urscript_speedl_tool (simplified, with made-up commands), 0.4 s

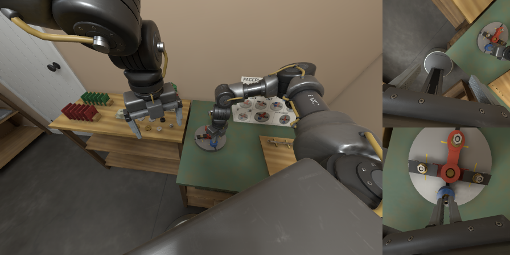R 135 596 428, 0 100 -1, 81 0 59, 12. L -93 282 246, 0 100 0, 92 0 40, 110. Base. Camera 671, 0 76 65, 100 0 0

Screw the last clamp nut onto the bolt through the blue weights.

right: speedl(in_tool([0.001, -0.001, 0.013, 0.00, 0.00, 0.00]), a=5)
right: rq_move(255)
left: speedl(in_tool([0.000, 0.000, 0.000, 0.00, 0.00, 0.00]), a=5)
left: rq_move(0)
set_base([0.000, 0.000, 0.000])
